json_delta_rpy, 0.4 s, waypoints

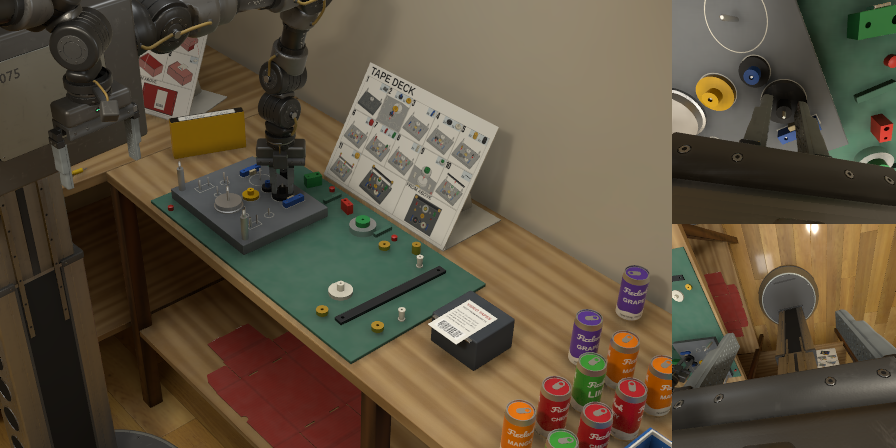R 315 -30 534, 0 0 -100, 0 -100 0, 110. L -3 606 62, 0 0 -100, 71 70 0, 26. Base. Camera 1506 -687 1335, -59 57 -57, 70 72 0

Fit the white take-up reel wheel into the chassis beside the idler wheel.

{"right": {"position": {"x": 0.1, "y": 0.0, "z": 0.0}}, "left": {"position": {"x": 0.1, "y": -0.9, "z": 14.6}, "rotation": {"roll": -0.1, "pitch": 0.3, "yaw": -0.5}, "grip": 0.25}, "base": {"forward": -0.1, "left": 0.1, "turn_left": 0.0}}
